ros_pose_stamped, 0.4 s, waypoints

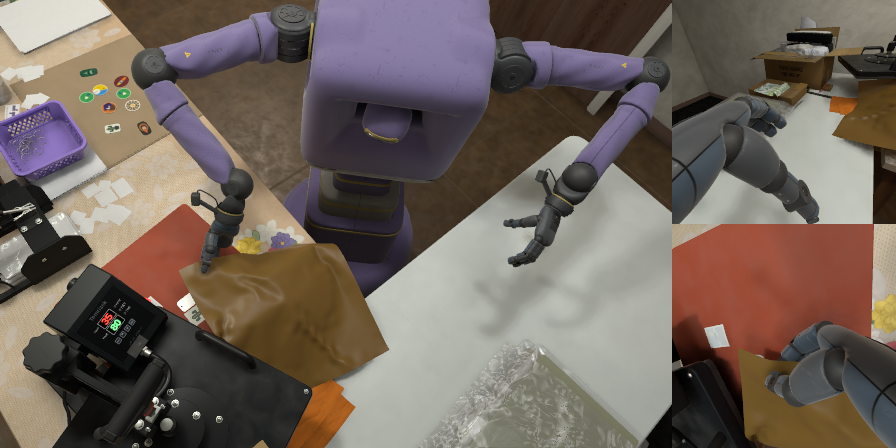R 558 -374 169, 98 -5 -20, -21 -23 -95, 0, tips 24 34 105, 26 48 106, 7 48 106. L 429 313 236, 10 -61 -79, -100 -6 -7, 83, tips 17 11 104, 26 -92 106, 7 -92 106. Camera 1002 -172 1279, -47 6 -88, -8 99 11
right_pose: {position: {x: 0.5576, y: -0.3735, z: 0.1695}, orientation: {x: -0.599, y: 0.491, z: -0.507, w: 0.377}}
right_gripper: {position: 0.0000}
right_thumb: {thumb_x: 0.0238, thumb_y: 0.0342, thumb_z: 0.1047}
right_index: {index_x: 0.0263, index_y: 0.0479, index_z: 0.1059}
right_middle: {middle_x: 0.0072, middle_y: 0.0479, middle_z: 0.1059}
left_pose: {position: {x: 0.4295, y: 0.3132, z: 0.2361}, orientation: {x: 0.681, y: -0.656, z: 0.259, w: 0.196}}
left_gripper: {position: 0.0826}
left_thumb: {thumb_x: 0.0171, thumb_y: 0.0107, thumb_z: 0.1039}
left_index: {index_x: 0.0263, index_y: -0.0921, index_z: 0.1065}
left_middle: {middle_x: 0.0072, middle_y: -0.0921, middle_z: 0.1065}

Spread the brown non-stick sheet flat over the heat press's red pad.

right_pose: {position: {x: 0.5365, y: -0.3992, z: 0.1624}, orientation: {x: -0.603, y: 0.507, z: -0.480, w: 0.385}}
right_thumb: {thumb_x: 0.0240, thumb_y: 0.0371, thumb_z: 0.1040}
right_index: {index_x: 0.0263, index_y: 0.0452, index_z: 0.1046}
right_middle: {middle_x: 0.0072, middle_y: 0.0452, middle_z: 0.1046}
left_pose: {position: {x: 0.4292, y: 0.3130, z: 0.2363}, orientation: {x: 0.681, y: -0.656, z: 0.260, w: 0.196}}
left_thumb: {thumb_x: 0.0170, thumb_y: 0.0106, thumb_z: 0.1039}
left_index: {index_x: 0.0263, index_y: -0.0917, index_z: 0.1066}
left_middle: {middle_x: 0.0072, middle_y: -0.0917, middle_z: 0.1066}
